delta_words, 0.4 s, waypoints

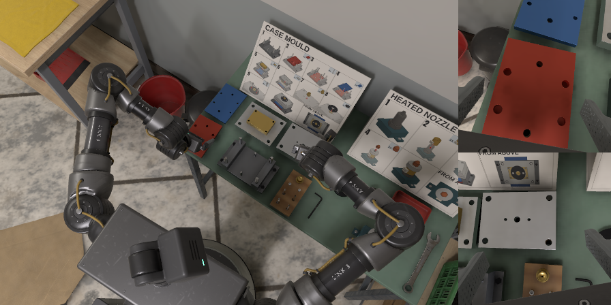R 254 1172 454, 17 87 47, 94 0 -35, 110. L -144 1290 581, 32 78 54, 85 1 -52, 110. Base. Camera 1347, -2 93 37, 100 2 0

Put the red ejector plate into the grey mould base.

R right 0 tipaway 0 L right 5 down 29 away 5 tipaway 0 B500500500
